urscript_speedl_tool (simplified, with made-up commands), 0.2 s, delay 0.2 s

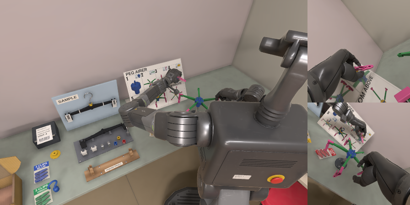R 387 716 762, -7 98 19, -54 -20 81, 19, tips 15 23 124, 15 71 126, 7 44 74, -10 40 66, -22 39 60. L 180 720 1016, 43 66 62, -41 75 -51, 8, tips 16 -30 124, 15 -62 125, 7 -45 63, -10 -43 56, -22 -41 51. Base. Camera 1709, 1 68 73, 100 -1 0

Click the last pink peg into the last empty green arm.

right: speedl(in_tool([0.000, 0.000, 0.000, 0.00, 0.00, 0.00]), a=5)
right: rq_move(203)
right: set_thumb([0.000, 0.000, 0.000])
right: set_index([0.000, 0.000, 0.000])
right: set_middle([0.000, 0.000, 0.000])
right: set_ring([0.000, 0.000, 0.000])
right: set_little([0.000, 0.000, 0.000])
left: speedl(in_tool([0.067, -0.045, 0.033, -0.15, -0.06, 0.69]), a=5)
left: rq_move(255)
left: set_thumb([0.000, 0.000, 0.000])
left: set_index([-0.005, -0.005, 0.003])
left: set_middle([0.000, 0.000, 0.000])
left: set_ring([0.000, 0.005, 0.007])
left: set_little([0.000, 0.000, 0.000])
set_base([0.000, 0.000, 0.00])
